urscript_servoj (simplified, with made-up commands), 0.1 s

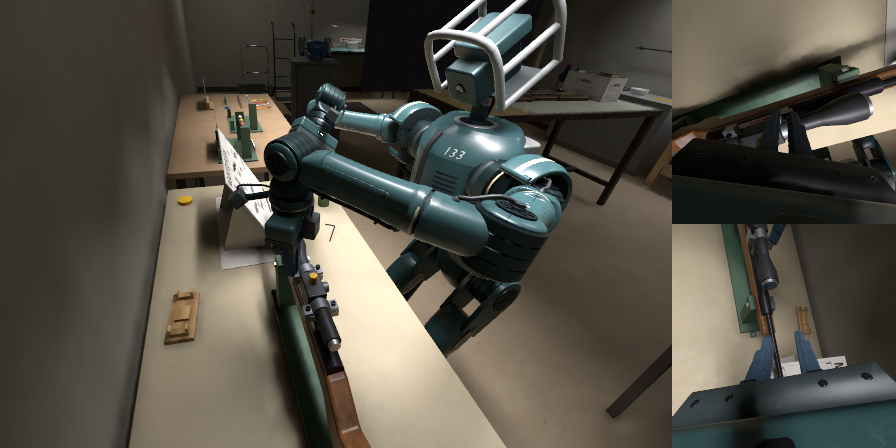R joints 87 46 -62 125 -103 73 -20, 448 -64 297, 51 51 -69, 81 -2 59, 30. L joints 106 35 -94 82 -77 97 14, 522 182 237, 0 -1 -100, -55 -84 0, 12. Torso joints 333. Base. Camera 622 625 629, -31 -77 -55, -94 33 7
right: servoj([1.5101, 0.8074, -1.0834, 2.1827, -1.8004, 1.2778, -0.3459])
right: rq_move(185)
left: servoj([1.8578, 0.6024, -1.6366, 1.4249, -1.3502, 1.6947, 0.2502])
left: rq_move(226)
set_torso([0.333])
set_base([0.000, 0.000, 0.0000])

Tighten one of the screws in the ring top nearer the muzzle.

left: servoj([1.8698, 0.6092, -1.6574, 1.4250, -1.3382, 1.6828, 0.7076])
left: rq_move(205)
set_base([0.000, 0.000, -0.0001])
